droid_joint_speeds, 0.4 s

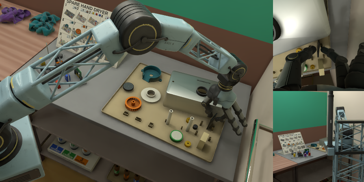R joints 2 57 -5 67 1 54 61, 912 -93 931, 3 -7 -100, 40 -91 7, 14, tips 0 -19 176, 30 125 157, 0 17 178, -30 125 157. Torso joints 552. Base. Camera 196 -561 1823, 37 59 -72, 89 -44 9

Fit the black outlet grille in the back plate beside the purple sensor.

[0.00, 0.00, 0.00, 0.00, 0.00, 0.00, 0.00, 0.98, 0.000, 0.017, -0.001, 0.000, 0.000, 0.000, 0.000, -0.016, 0.000, 0.000, 0.000, 0.000, 0.000, 0.000, 0.000, 0.000]
